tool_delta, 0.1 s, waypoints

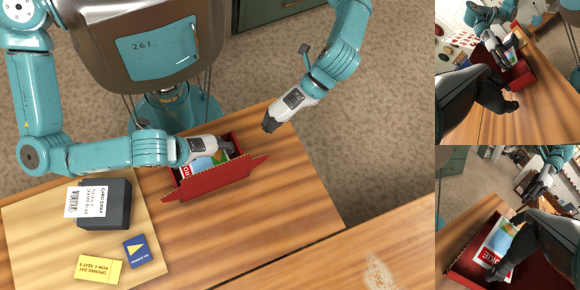R -42 824 290, 0 100 0, 94 0 35, 96, tips 16 -22 118, 21 113 121, 5 114 121. L 140 799 369, -7 100 -5, 80 9 59, 18, tips 15 -24 124, 15 -70 125, 6 -44 74. Base. Camera 930, -1 93 37, 100 1 0

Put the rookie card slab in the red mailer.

R499506499500499499500t499509503i499488504m500496501 L500500500499500501499t500500500i500500500m500500500 B499501500
